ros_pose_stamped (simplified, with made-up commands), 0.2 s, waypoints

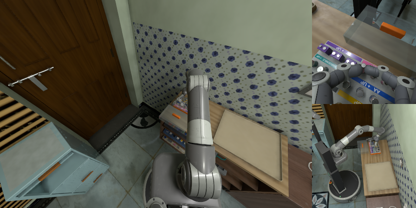R 596 -63 917, -65 8 -75, 10 99 1, 3, tips 0 -15 158, 30 117 163, 0 11 161, -30 115 165. Base. Camera 16 162 1652, 62 4 -78, 7 -100 0
pose: {position: {x: 0.5960, y: -0.0627, z: 0.9172}, orientation: {x: -0.047, y: -0.935, z: -0.023, w: 0.350}}
gripper: {position: 0.0029}
thumb: {thumb_x: 0.0000, thumb_y: -0.0151, thumb_z: 0.1581}
index: {index_x: 0.0303, index_y: 0.1172, index_z: 0.1628}
middle: {middle_x: 0.0000, middle_y: 0.0112, middle_z: 0.1606}
ring: {ring_x: -0.0303, ring_y: 0.1148, ring_z: 0.1653}
base: {forward: 0.0000, left: 0.0000, turn_left: 0.000}

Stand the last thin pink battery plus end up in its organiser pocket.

pose: {position: {x: 0.6003, y: -0.0625, z: 0.9172}, orientation: {x: -0.052, y: -0.960, z: -0.021, w: 0.275}}
gripper: {position: 0.0005}
thumb: {thumb_x: 0.0000, thumb_y: -0.0139, thumb_z: 0.1572}
index: {index_x: 0.0303, index_y: 0.1170, index_z: 0.1630}
middle: {middle_x: 0.0000, middle_y: 0.0091, middle_z: 0.1592}
ring: {ring_x: -0.0303, ring_y: 0.1202, ring_z: 0.1606}
